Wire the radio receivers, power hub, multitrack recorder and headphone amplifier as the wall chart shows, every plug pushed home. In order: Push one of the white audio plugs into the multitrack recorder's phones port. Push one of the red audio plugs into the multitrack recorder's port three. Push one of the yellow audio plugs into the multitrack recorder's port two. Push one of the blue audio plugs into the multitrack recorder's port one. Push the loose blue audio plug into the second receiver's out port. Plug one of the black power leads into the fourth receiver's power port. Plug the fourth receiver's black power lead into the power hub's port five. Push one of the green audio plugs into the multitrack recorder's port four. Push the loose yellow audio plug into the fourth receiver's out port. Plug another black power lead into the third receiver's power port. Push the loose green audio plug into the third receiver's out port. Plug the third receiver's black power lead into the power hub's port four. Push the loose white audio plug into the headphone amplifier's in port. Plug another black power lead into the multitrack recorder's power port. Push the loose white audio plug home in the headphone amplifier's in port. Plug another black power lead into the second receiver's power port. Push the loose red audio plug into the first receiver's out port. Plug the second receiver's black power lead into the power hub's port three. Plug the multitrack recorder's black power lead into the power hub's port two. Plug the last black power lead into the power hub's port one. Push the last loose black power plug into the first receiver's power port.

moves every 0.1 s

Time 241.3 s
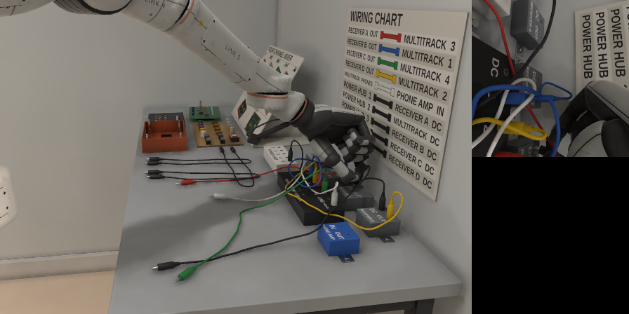C520 R565599470555574460559499580000t523554655i526579657m510564588r485561579l468559572e449496402

R499494499499500499500
R501493498497500497500t503514493i503486492
R501495498496501495500t502510496i502490495l501501499
R501498498495501494500t502508497i502492496
R501500499496500494500t502508496i501491495l501500500
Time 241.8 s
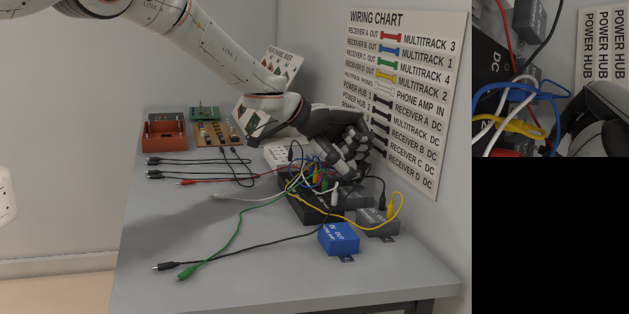C520 R566597469559567455560500580000t524554655i526579658m510564588r485561579l468560572e448498404

R500500498497500496500i501492496
hold
hold
hold
R500500499501500500500
R501502498
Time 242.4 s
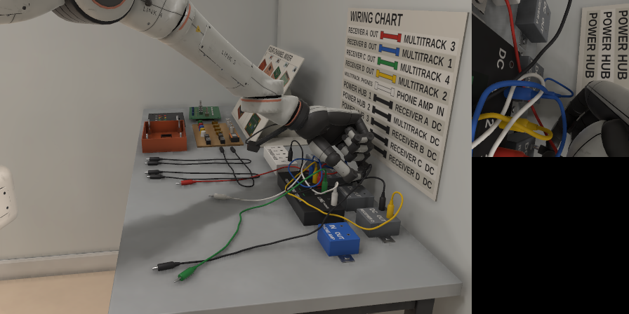C520 R566598469561565454560500580000t524554655i526579658m510564588r485561579l469559572e448499404

R501502498501500500500
R501501498
R501500498
hold
R498500500
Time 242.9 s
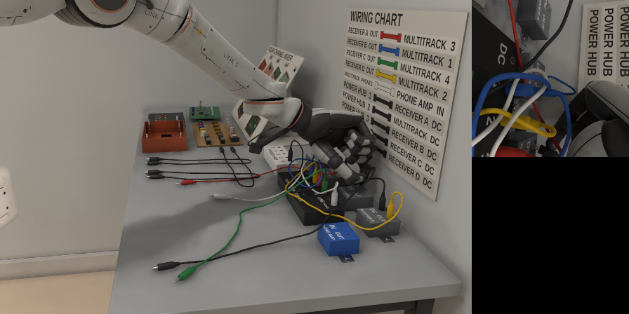C520 R567599468561565455560500580000t524554655i526579658m510564588r485561579l469559572e448500404

R497501500i502491495
Rt502510495i502490494
Rt502512494i502488493
Rt502513494i502487493
Rt502515493i503486492
Rt502516492i503484491
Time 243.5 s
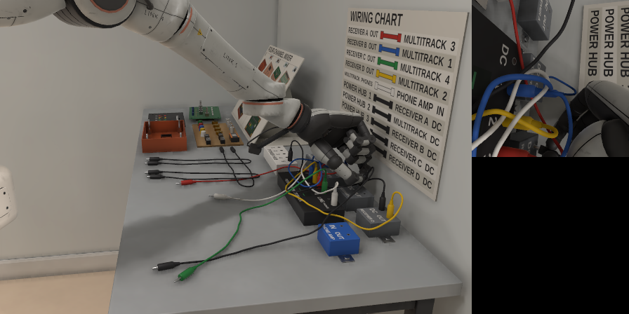C520 R567599468561565455560499580000t524554655i526579657m510564588r485561579l469559572e448501404

R497499500
R496499500t503516492
R496499501501500501500
R495499501502500503500
R495499501503500504500
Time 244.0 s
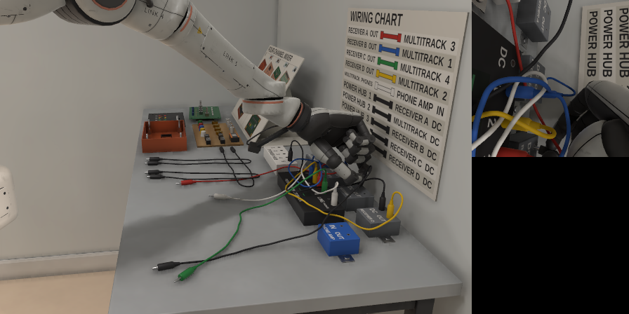C520 R566599468560567456560500580000t523554655i526579658m510564588r485561579l469559572e448499404

R495500502504500504500
R494500502504500505500
R494501501504500505500
hold
R496502499501500502500
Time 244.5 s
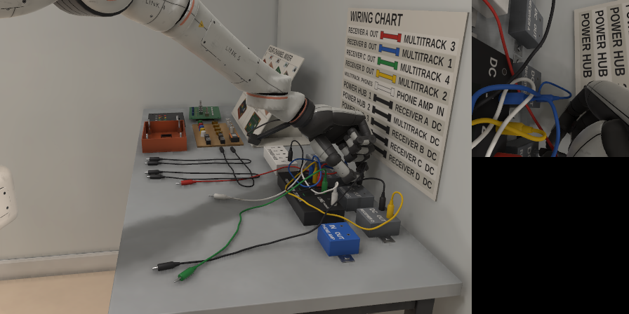C520 R565599470555573460560499580000t523554655i526579658m510564588r485561579l469559572e449497403

hold
hold
R496503499t504519489i504480487m500500501
Rt506528483i506472481r500500501l501500501
R495506498t507530481i507470478
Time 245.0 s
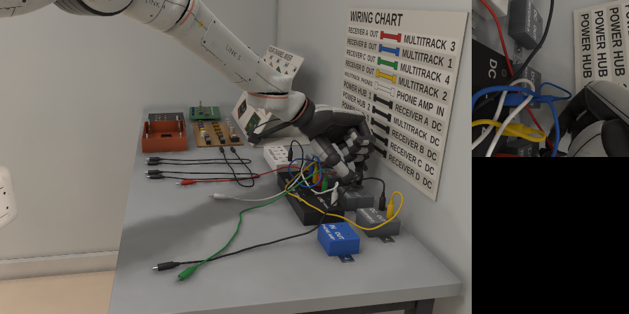C520 R565599470554574460560499580000t523554655i527579658m509564589r485561579l469559572e449497402

R495509498t507531481
R495510497i507469477r500500499
R495511496l500500499
R495512496
R495512497
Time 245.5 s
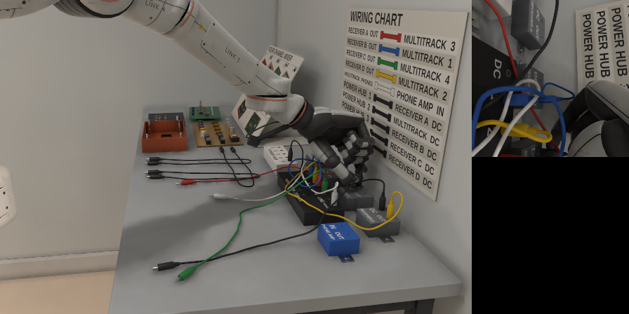C520 R565600470555574461560498580000t522555655i526580659m509564589r485561579l468559572e449497403

hold
hold
R496508497
hold
R497504498
R498500499
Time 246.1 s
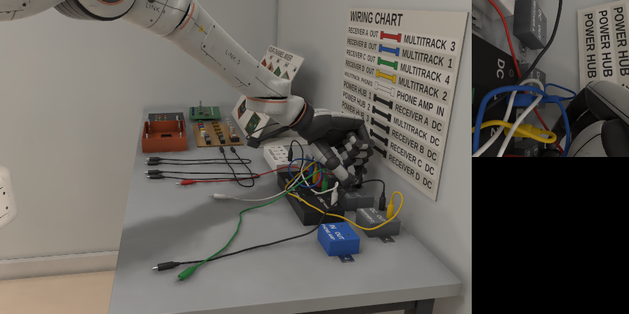C520 R564601470554574460560498580000t522555655i526580659m509564589r485561579l468559572e449498403

R498498499
R499496499
hold
hold
hold
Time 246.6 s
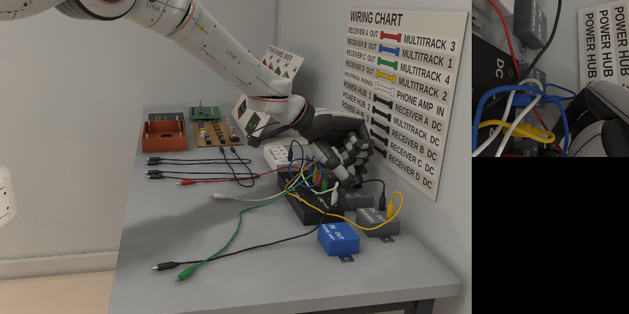C520 R565601470554574460560499580000t522554656i526579659m509564589r485561579l468559572e449498403

R498502499
R497507498
R497508498
R497507498t507531480i507469477
R498505499t506523486i505477484m500499503r500499502l501499502
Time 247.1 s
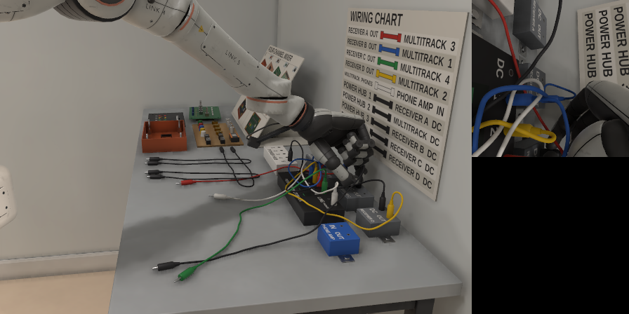C520 R565601470554574460560498580000t522555655i526579659m509564589r485561579l468559572e449499403

R499503499t504507495i502492493m499499508r500498505l502498507
Rt503495499i500504498m499498514r500497511l502496509
R498502499t502494499i499506498m499499512r500498507l501498509
R497497499t502494500i499507499
R497489498t501495501i499505500m500500503r500500503l500500503
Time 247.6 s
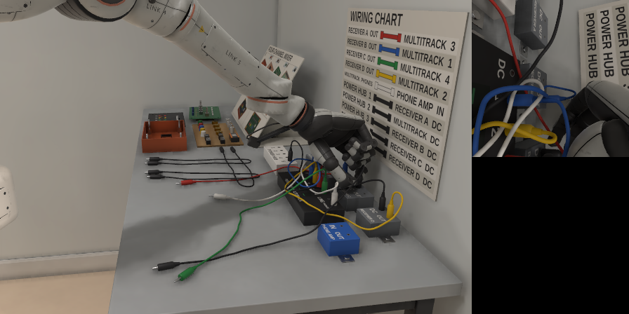C520 R564601470554574460560499580004t525548654i525585656m509562604r486558589l469556583e449498403

R497475498499500500500t500498501i499503500l501500502
R494464497498499501500t499500500i500501500m500500501r500500503
R489455493496497505500i500499501r500500503
R483453487494494509500t500501500
R476458481493492512500t500501500i500498500
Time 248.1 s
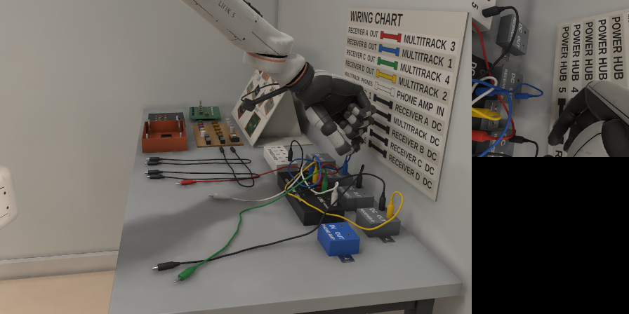C520 R560583467552575459555507583005t524548654i525587657m509562605r486557593l470556585e446480399

R469468476492492514500
R466478474491491515500
R465488473491491516500
R466495473492491517500
R467497474493490518500
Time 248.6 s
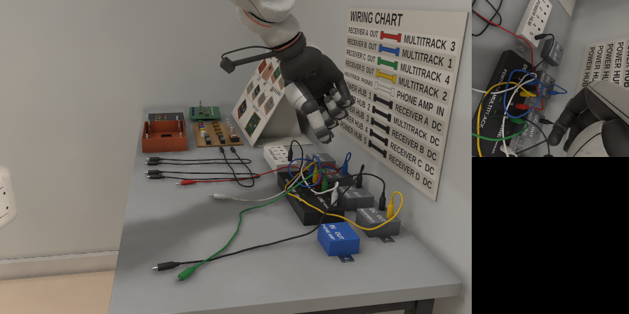C520 R543573454541580456534531589004t524548655i525586657m509562605r486557594l470556585e441460390

R467498474493489520500
R466499474493488522500
R465499472494486523500
R465499471496484524500
R464499471497484526500
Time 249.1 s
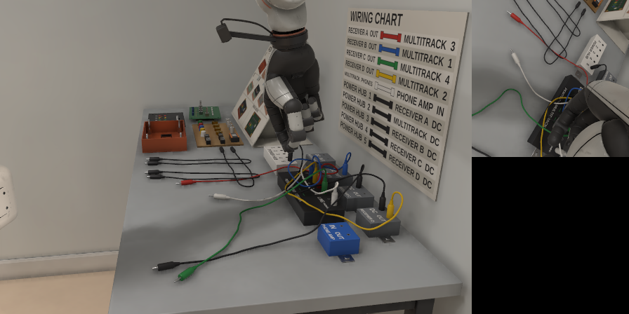C520 R521572438520587456490547588004t524548655i525586657m509562605r486557594l470556585e442454383

R463500471499484527500
R463501470500483527500
R463505469502483526500
R463512470503484526500
R464520470505484525500
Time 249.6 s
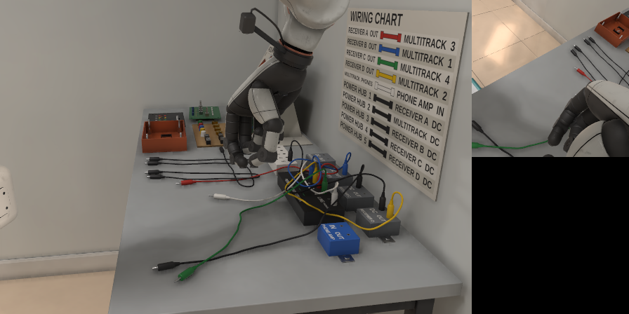C520 R500576423493592462444528578004t524548655i525586657m509562605r486557594l470556585e449458378

R466532471506484524500
R469539473507485523500
R472543475508487520500
R476542478508489516500
R481537482506492512500
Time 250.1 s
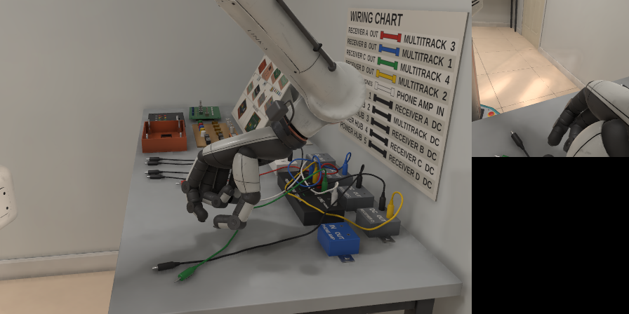C520 R484597411470591472421493561004t524548655i525586657m509562605r486557594l470556585e460475377

R487529485503495507500
R492517490501498503500
R495509494
hold
R498501499
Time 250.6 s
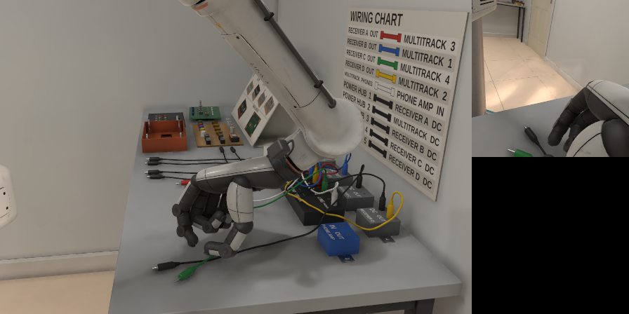C520 R481604407466590472420488559004t524548655i525586657m509562605r486557594l470556585e463482376

hold
hold
R497499497
R495501494
R492503489
R491506485501499500500
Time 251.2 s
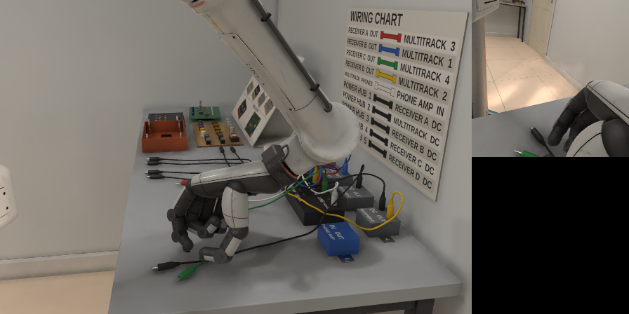C520 R479605404466590472420488559004t524548655i525586657m509562605r486557594l470556585e463481376

R491510486
R493512490
R495510494
R497507497
hold
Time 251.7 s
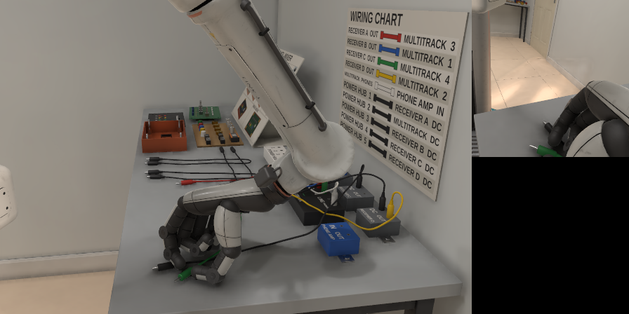C520 R476611400466590473420488558004t524548655i525585656m509562605r486557594l470556585e464482374

hold
hold
Rt500504500i500495500
hold
Rt500504500
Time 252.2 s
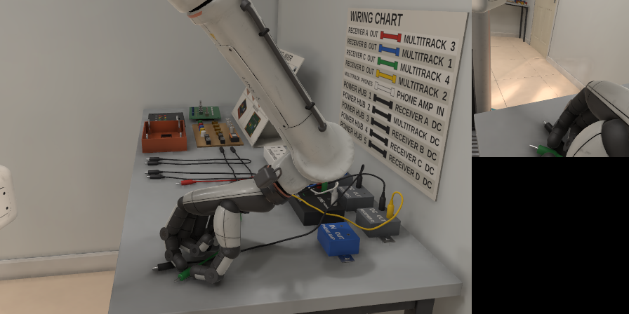C520 R476611400466590473420488558000t524551655i526582657m509562605r486557594l470556585e464482374

Rt500503500i500495500
Rt500503500i501495500
Rt500503500i501495500
Rt500500499i500499499
Rt500502498i500497498m500500497r500500497l500500498
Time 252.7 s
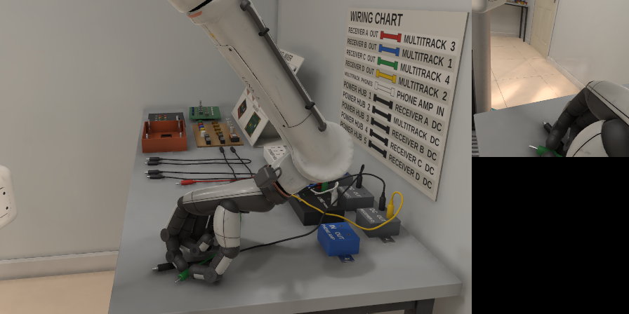C520 R476611400466590473420488558000t524553655i526579657m509562605r486557594l470556585e464482374

R499498499m500500495r500500496l501500496
R499496500t501504498i501496498r500500496
R499493500i501497499m500500495r500500496l501501496
R499489499t500503499m500500496r500500496l500501496
R499489499t500503499m500500496r500501497
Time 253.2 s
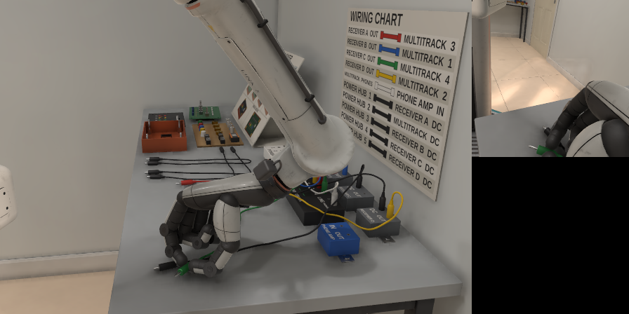C520 R476608400467590473420488558000t524553655i527579657m509562598r486557587l470557578e463480374

hold
R499498500
hold
hold
R499495499t501505498i500496497m500501499r500501499
R500489500499500500500i500495497m500501497r500501497l500501498
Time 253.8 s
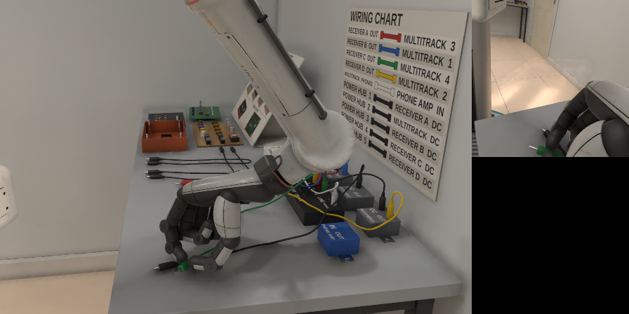C520 R476606400466590473420488558000t524553655i526579657m509562596r486558586l470557578e463478374

R504480507498502498500t501506498m500501496r500501496l501501497
R510473516496504495500m500500496r499501496l501501497
R517471527494507491500t501506497i501494497m500501497r499501497l500501497
R523472536492510487500t501507497i501493497m500501497r499501497
R526473541491512484500t501508496i501492496r500502498
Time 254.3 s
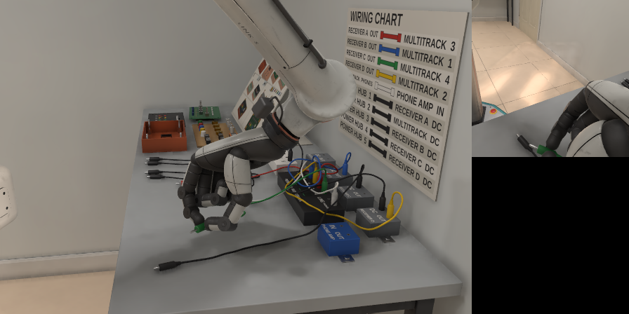C520 R485593411475591467426504567000t524553655i526579657m509564590r486559581l469559573e457470377

R527474542491514481500t501510496i502491495l500501499
R527474543492516478500t501511495i502490494
R528474543494517476500i502489493
R530477540495518474500
R533478538497519472500t502511494
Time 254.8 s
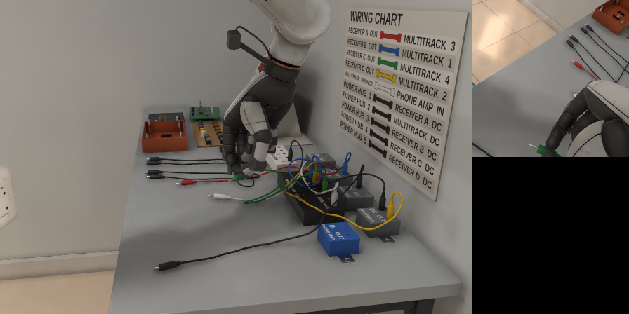C520 R502581434499589455458541581000t524553655i526579657m509564589r486561580l469560572e447461384

R534480534499519472500
R535482530501518472500
R535485527503516473500
R536486525504515474500
R536489522505513476500
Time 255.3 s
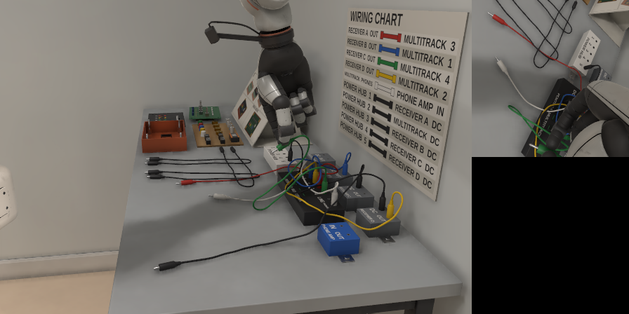C520 R523572450524583450511549587000t525553655i526579657m509564589r486561580l469560572e440457389

R538491521506512477500
R540494517507512478500
R542497514507511479500
R546502511507511480500
R549506508508510480500
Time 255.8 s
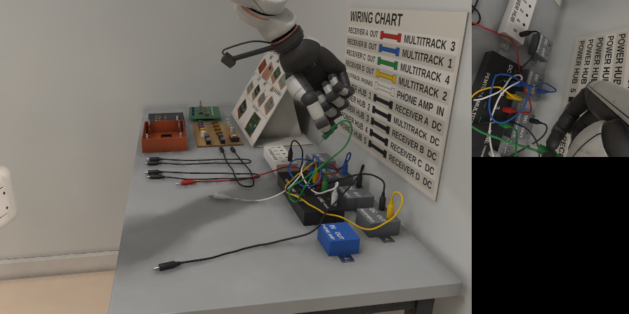C520 R547569459541577451547528584000t525553655i526579657m509564589r486561580l469560572e442465395

R549514505508509482500
R546521504508508483500
R534533501507507485500
R518541499506505488500
R508539497503502492500
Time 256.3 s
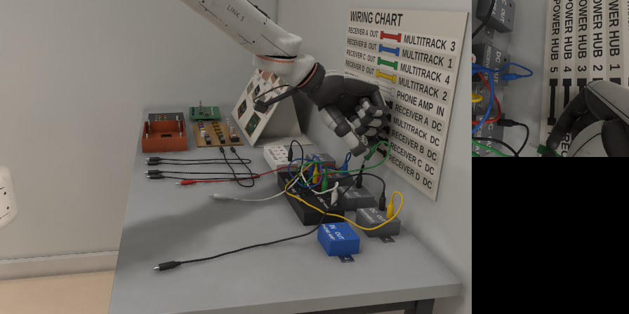C520 R567581461550573453564505577000t525553655i526579657m509564589r486561580l469560572e449485399

R503532495
R501520494
R500511495t501510496i502490495
Rt500506497i501493496r499501499
R499501499t500505498i501494497
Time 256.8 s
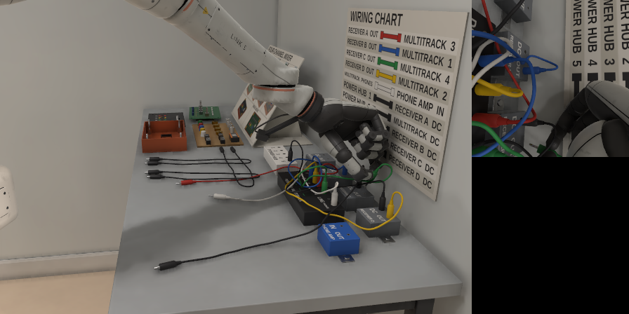C520 R569594460554571454565500576000t525553655i526579657m509564589r486561580l469560572e450492400

hold
hold
R499504497500500499500t501506497
R499509496t501507497i502493496
R500510497t501508497i502492496
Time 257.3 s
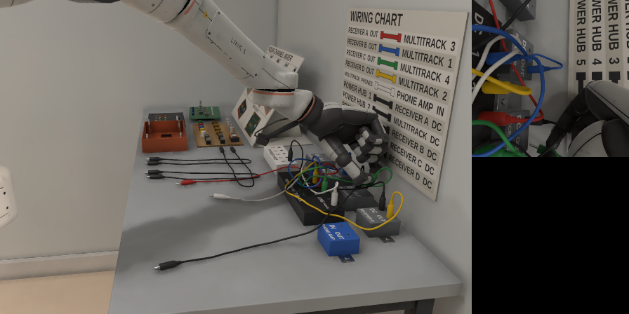C520 R569596459554570454565500576000t525553655i526579657m509564589r485561579l468560572e450493400

R501505498t501507497
R499501498
R498500497
R499500498
R500500499t501508496
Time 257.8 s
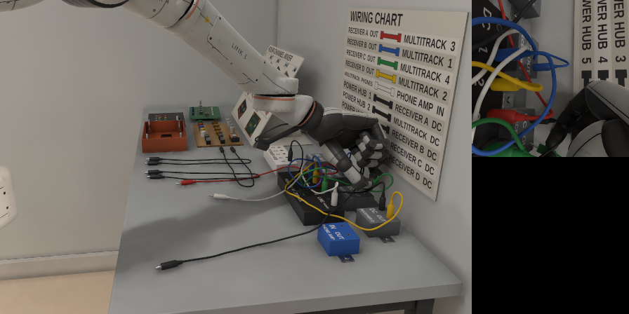C520 R569598459554570454565500576000t525553655i527579657m509564589r485561579l468560572e451494400

R499500499t501509496i501490495
R497500498t501511495i501489494
R497500499t501512494i502487493
R498500501t502514493i503486492
R498499501t502515492i503485491
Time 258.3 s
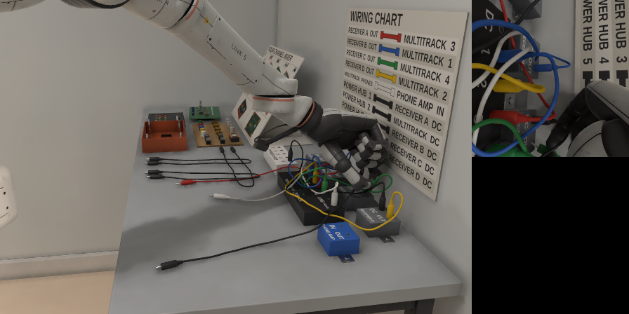C520 R569598459554570454565500576000t524553655i526578657m509564589r485561579l468560572e451495400

R496499501t502514493i503486492
R495499501t502512494i503488493
R495499502501500500500t502513494i503487493
R494499502501500501500t502514492i502485491
R493499503t502515492i502484491
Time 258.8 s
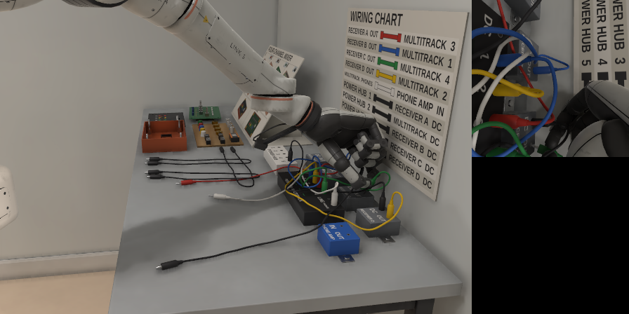C520 R568598459554571454565499576000t524554655i527579658m509564589r485561579l468560572e450494400

R493500503501499502500
R494499503502499502500
R496499501502500503500
R496500501502500503500
R496500501
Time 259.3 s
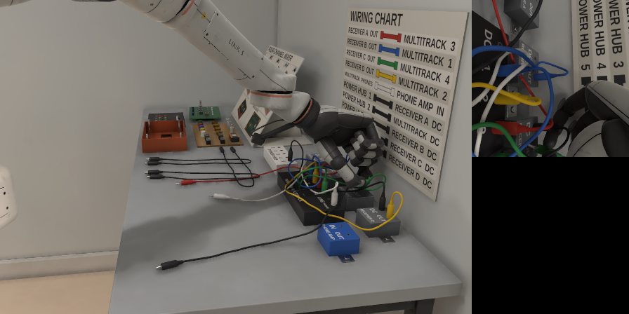C520 R566598461551574457565500576000t524554655i531578658m509564589r485561579l468560572e450492400

R497500501501500500500
hold
R497500500
hold
hold
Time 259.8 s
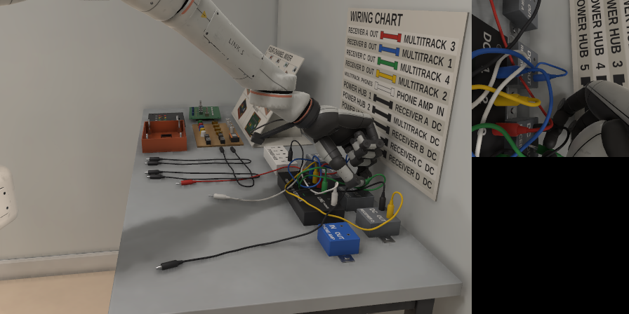C520 R566598461551575457565499576000t524554655i531578658m509564589r485561579l468560572e450492400

R498500500
hold
hold
R498497499
R499494498
R501492498498500496500
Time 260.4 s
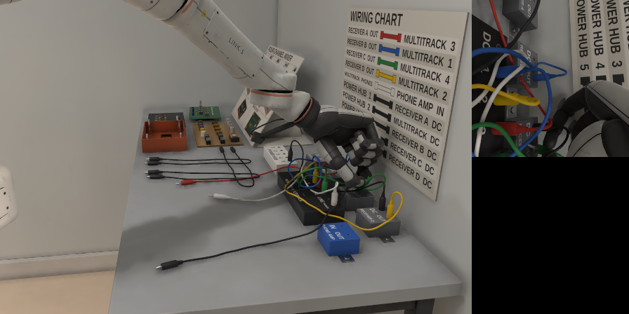C520 R566598461551575457565499576000t524554655i531578658m509564589r485561579l468560572e450491400

R503492498496500492500t502514493i498486492
R504495497495500490500t502512494i498488493
R505497497496500490500t502513493i499486492
R504499497496500491500t503515492i502485491
R503500497497500492500t503516492i502484491
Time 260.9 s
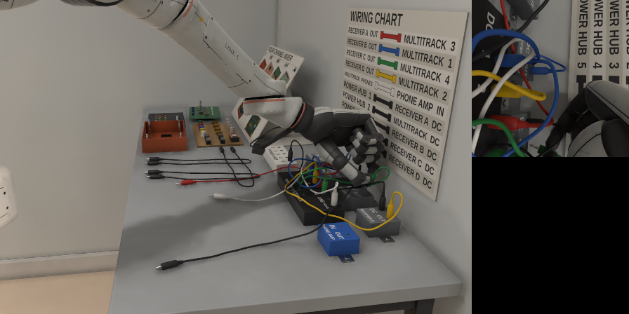C520 R569596460561563452565495576000t523554655i526578658m509564589r485561579l468560572e449494402

R501500498498500495500
Rt503514493i503486492
Rt503510495i502490494m500500499
R499498499t503508496i502492495
Rt502508496
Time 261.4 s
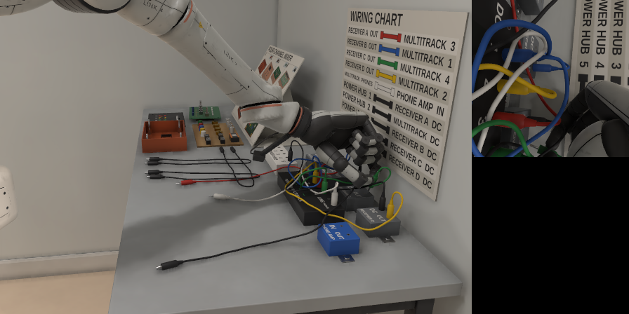C520 R569596459564559451565494576000t523554655i526578658m509564588r485561579l468560572e449496402

hold
Rm500500501
R499498499
hold
hold
hold
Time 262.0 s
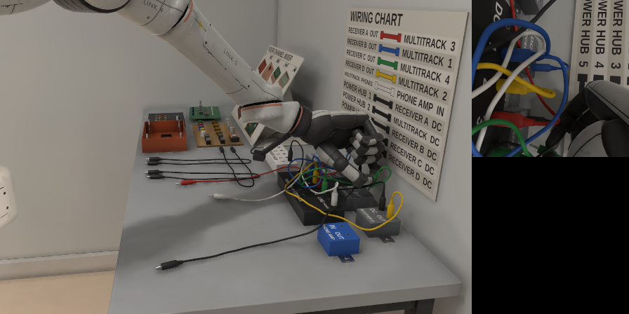C520 R570595459564560451565494576000t523553655i526578658m509564589r485561579l468560572e449496402

R498500499
R498502499501500499500
R499504499
R500504499
R500501498
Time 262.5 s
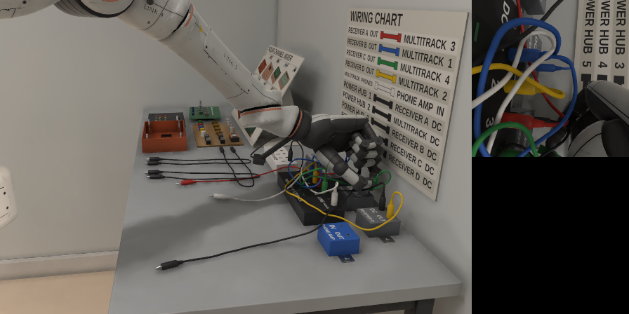C520 R570597459564559451565492576000t523553655i526578657m509564589r485561579l468560572e449497403

R498500497
Rt502510496i501490495
R500501499t502509496i501491495
R499501499t502511495i502489494
R497501498t503512494i503488493
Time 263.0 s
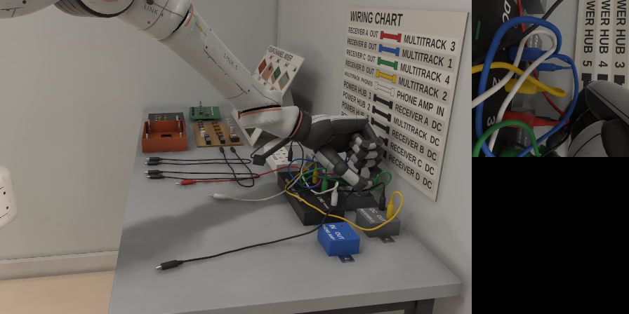C520 R570597459564559452565492576000t523553655i526578657m509564589r485561579l468560572e449497402

R497501499t503514494i503487493
R498501500t503515493i503485492
R496502501t503516492i502484491
R495502502
R496501501
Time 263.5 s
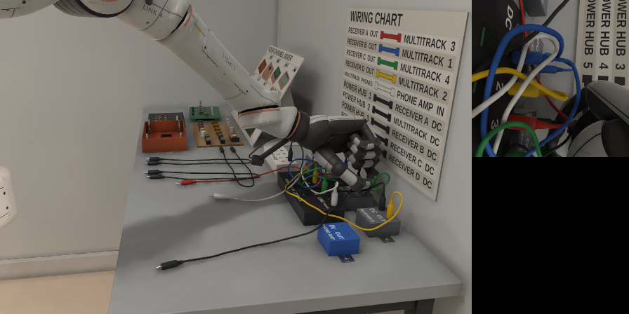C520 R569598459564559451565492576000t523554655i528578658m509564589r485561579l468560572e449497403

Rt503515492i501485491
Rt503516491i501484490
hold
hold
Rt504516492
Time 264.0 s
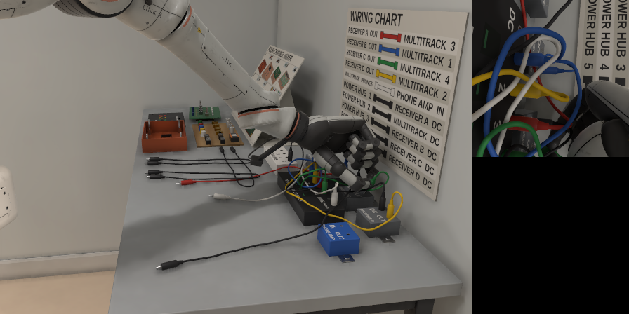C520 R568598460564559452564493576000t522554655i526578658m509564589r485561579l468560572e449497403

hold
hold
R499498500500500500500
R498498501500500501500
R497498501501500503500
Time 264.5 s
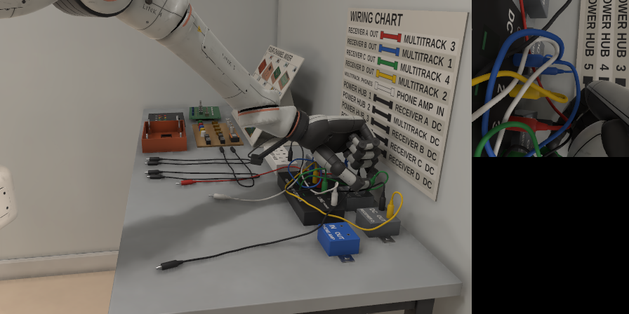C520 R568598460563560452565494576000t522554655i526578658m509564589r485561579l468560572e449497403

R497498501501500504500
R497498502502500505500
R496498502503500505500
R496498501504499506500
R496499501505499508500
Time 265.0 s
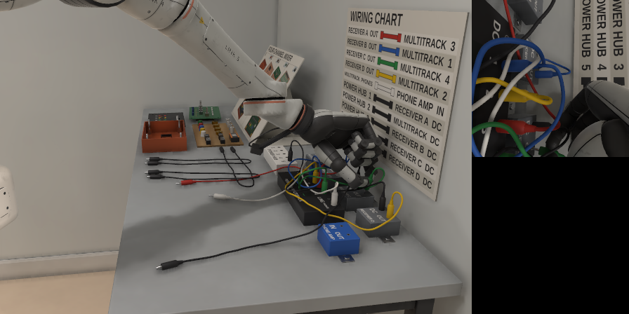C520 R567598461557568455565496576000t522554655i526579658m509564589r485561579l468560572e449494402

R496499501506500509500
R496499501506500509500
R496501500504499506500
R497502499502500503500
R497502499
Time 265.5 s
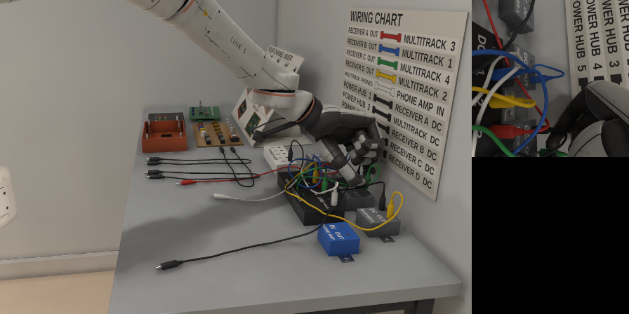C520 R566598462550577460565498576000t522554655i526579658m509564589r485561579l468560572e451491399

hold
hold
hold
R497502498t506524486i505476484m500500501r500499501l501499501
R497504498t507530482i507470479
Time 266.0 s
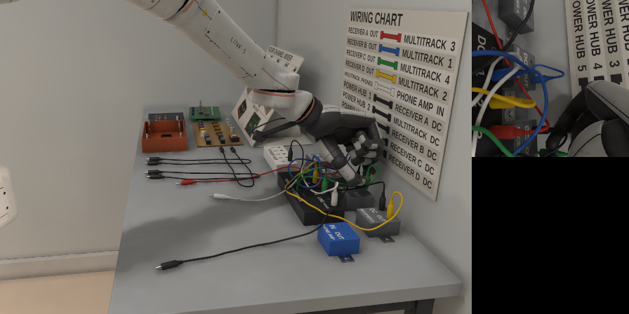C520 R566598462550577460565497576000t522554655i526579658m509564589r485561580l469559573e451491399

R497508498t507531481i507470478l501500500
R496511498i507469478m500500499r500501499
R496512497i507469477
R495512496
R495513496
